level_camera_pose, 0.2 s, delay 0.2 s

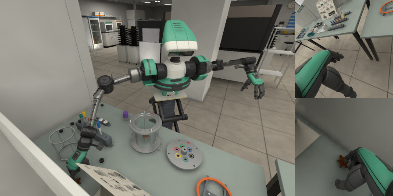R -343 677 388, -1 100 -2, -53 -2 -85, 37, tips 15 11 124, 15 83 125, 6 43 74, -10 41 66, -22 39 59. L 692 440 798, 0 100 0, -22 0 98, 96, tips 15 12 123, 21 -106 124, 4 -106 125, -13 -107 122, -28 -104 102. Base. Camera 703, 0 51 86, 100 1 0
R414669347499600498447498415037t500500500i500500500m500500500r500500500l500500500 L673610449500600500478500598096t500500500i500500500m500500500r500500500l500500500 B500500500

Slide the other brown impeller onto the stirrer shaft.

R415670350499600499447499415035t500500501i500498501l501500500
